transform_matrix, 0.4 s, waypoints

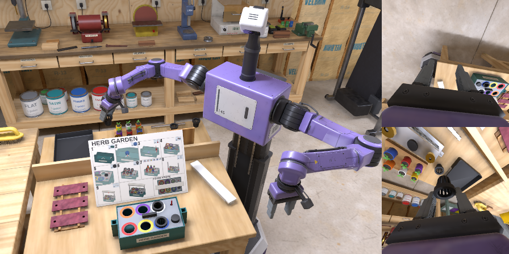R 398 -549 254, 8 -41 -91, 98 20 0, 48. L 430 385 313, 0 0 -100, 81 -59 0, 54. Base. Camera 1180 574 1152, -64 -49 -59, -63 77 4
right matrix: -0.180 0.980 0.082 0.398 0.888 0.198 -0.414 -0.549 -0.422 -0.001 -0.907 0.254; gripper: 0.048
left matrix: 0.590 0.807 -0.002 0.430 0.807 -0.590 -0.002 0.385 -0.003 0.000 -1.000 0.313; gripper: 0.054
base: 0.000 0.000 0.000

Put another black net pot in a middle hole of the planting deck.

right matrix: -0.572 0.778 0.259 0.448 0.707 0.628 -0.325 -0.452 -0.416 -0.002 -0.909 0.343; gripper: 0.045
left gripper: 0.053
